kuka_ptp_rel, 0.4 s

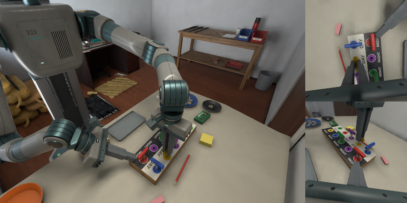R joints 29 14 -29 104 -138 72 -14, 674 6 832, 47 62 -63, 80 -60 0, 0. L joints 78 15 -76 59 -106 92 -40, 759 113 857, 1 0 -100, -99 -14 -1, 11. Torso joints 679. Camera 964 -175 1343, -57 57 -59, 70 71 1

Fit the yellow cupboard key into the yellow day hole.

R: GRIP(0.1)
L: PTP_REL {A1 -0.05, A2 0.07, A3 0.02, A4 -0.06, A5 -0.02, A6 -0.17, A7 -0.15}
L: GRIP(33.8)
